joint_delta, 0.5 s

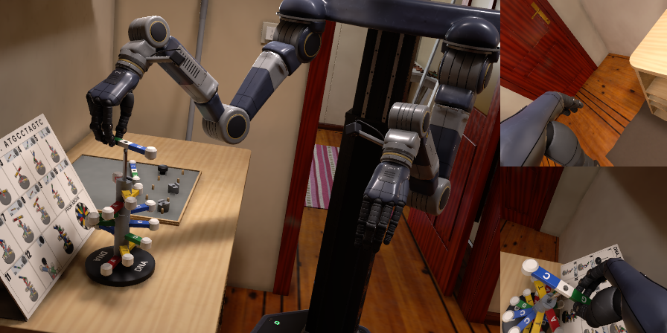R joints 21 52 9 80 9 -96 -18, 593 -398 1045, 4 4 -100, 99 -11 4, 10, tips 15 35 124, 23 60 126, 6 60 125, -10 43 56, -22 42 51. L joints -9 18 -5 114 -7 -96 12, 472 126 951, 0 0 -100, -100 0 0, 96, tips 15 12 123, 21 -106 124, 4 -106 125, -13 -107 122, -28 -104 102. Torso joints 615. Base. Camera 1460 254 1417, -87 -35 -35, -41 90 12

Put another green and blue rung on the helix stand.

R498483501501501514497490t503525489i498487495m499489495r500499500l500500500 B500500500
